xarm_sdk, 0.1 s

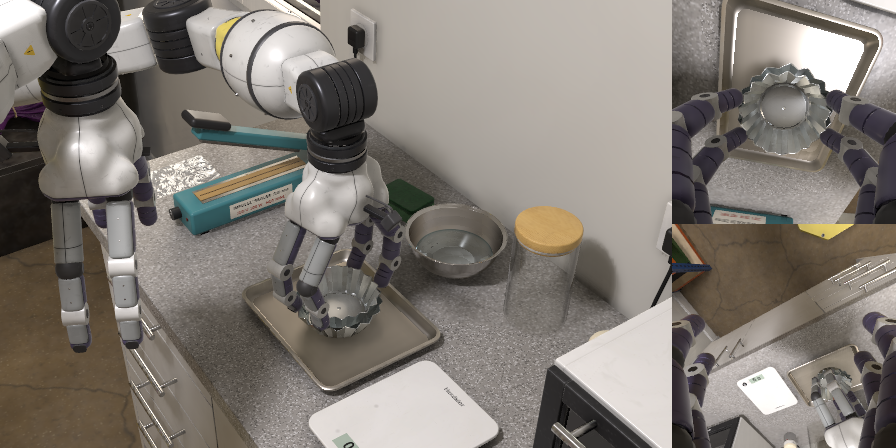R 665 -71 271, 0 0 -100, -38 92 0, 202, tips 29 -117 235, 29 116 235, -29 116 235, -29 -116 235. L 871 199 68, 0 0 -100, -46 -89 0, 107, tips 30 67 234, 29 -66 234, -29 -66 234, -29 66 234. Camera 1192 -824 987, -24 76 -60, 95 30 -1
right.set_servo_cartesian([665.1, -70.5, 271.0, 179.9, 0.0, -157.7])
right.set_gripper_position(850)
right.move_thumb(29.5, -116.6, 234.6)
right.move_index(29.5, 116.4, 234.7)
right.move_middle(-29.5, 116.4, 234.7)
right.move_ring(-29.5, -116.4, 234.7)
left.set_servo_cartesian([870.6, 199.5, 67.9, -179.8, 0.0, -27.2])
left.set_gripper_position(453)
left.move_thumb(29.6, 66.7, 234.3)
left.move_index(29.5, -66.3, 234.5)
left.move_middle(-29.5, -65.9, 234.4)
left.move_ring(-29.5, 66.3, 234.3)

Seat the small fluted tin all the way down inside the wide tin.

right.set_servo_cartesian([664.8, -70.5, 271.1, 180.0, 0.0, -157.6])
right.move_index(29.5, 116.3, 234.7)
right.move_middle(-29.5, 116.3, 234.7)
left.set_servo_cartesian([870.6, 199.5, 66.9, -179.9, -0.1, -27.2])
left.set_gripper_position(394)
left.move_thumb(29.6, 66.3, 234.3)
left.move_index(29.5, -65.8, 234.5)
left.move_middle(-29.5, -65.4, 234.4)
left.move_ring(-29.5, 65.8, 234.3)
